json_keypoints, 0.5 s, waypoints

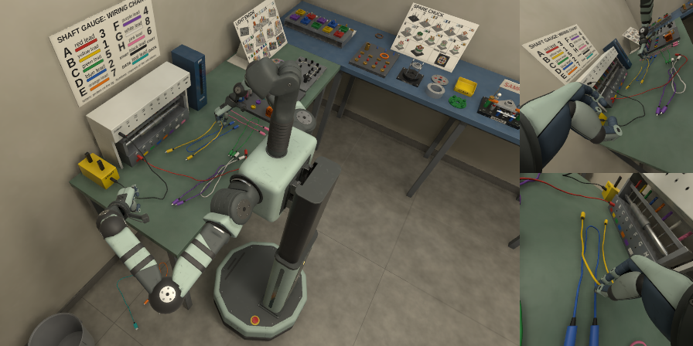R 505 -330 900, -13 13 -98, 70 71 0, 0, tips 13 33 105, 15 44 106, 5 37 54, -8 36 47. L 392 302 1100, 5 -41 -91, -67 67 -33, 14, tips 14 -21 90, 14 -58 92, 5 -37 62, -8 -34 56. Base. Camera -227 671 2106, 27 -56 -79, -84 -53 8
{"right": {"points": [521.1, -345.1, 1018.4, 498.1, -337.2, 900.4, 512.1, -322.9, 900.3], "thumb": [13.2, 33.4, 105.1], "index": [14.9, 43.9, 105.7], "middle": [5.2, 37.1, 54.0], "ring": [-8.3, 35.9, 47.4]}, "left": {"points": [386.9, 350.7, 1209.6, 381.1, 312.9, 1094.6, 403.5, 290.4, 1105.8], "thumb": [14.2, -21.1, 90.3], "index": [14.1, -58.1, 91.6], "middle": [4.6, -36.7, 62.3], "ring": [-8.2, -33.6, 55.6]}, "base": [0.0, 0.0, 0.000]}

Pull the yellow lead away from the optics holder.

{"right": {"points": [517.5, -357.5, 993.6, 494.8, -349.9, 875.5, 508.8, -335.6, 875.5], "thumb": [13.8, 44.2, 101.5], "index": [16.0, 32.7, 101.4], "middle": [5.5, 37.1, 54.5], "ring": [-8.2, 35.1, 48.1]}, "left": {"points": [386.9, 350.9, 1209.5, 381.2, 312.8, 1094.6, 403.4, 290.6, 1105.7], "thumb": [14.3, -21.0, 90.3], "index": [13.9, -58.0, 91.2], "middle": [4.6, -36.9, 62.5], "ring": [-8.2, -33.3, 55.6]}, "base": [0.0, 0.1, 0.000]}
